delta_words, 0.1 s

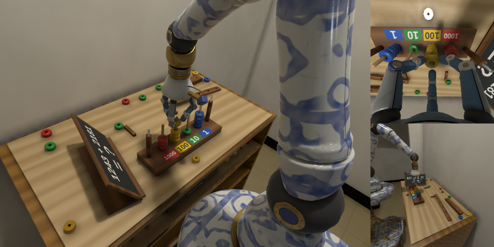R 12 439 543, 0 100 0, -96 0 -28, 31, tips 0 -24 147, 21 12 147, -19 11 146. Base. Camera 570, 6 64 76, 100 -10 0

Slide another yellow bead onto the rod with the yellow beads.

R left 20 up 28 away 7 ccw 3 open 8t500495500i504502500m494503500
